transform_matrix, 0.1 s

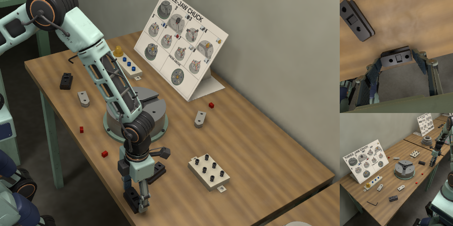R 335 -408 34, 0 0 -100, -2 -100 -1, 85. Base. Camera -74 -1066 1049, 46 60 -66, 83 -55 8
matrix: 1.000 -0.018 0.001 0.335 -0.018 -1.000 0.005 -0.408 0.001 -0.005 -1.000 0.034; gripper: 0.085
base: 0.000 0.000 0.000

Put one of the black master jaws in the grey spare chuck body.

matrix: 1.000 -0.018 0.001 0.335 -0.018 -1.000 0.005 -0.407 0.001 -0.005 -1.000 0.034; gripper: 0.064
